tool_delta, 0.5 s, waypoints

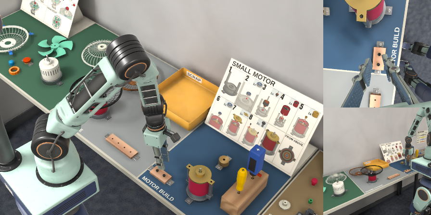R -10 1324 1078, 12 99 -4, -39 1 -92, 28. Base. Camera 1418, -1 70 72, 100 1 0

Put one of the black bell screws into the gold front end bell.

R468496531497486511499 B500499500
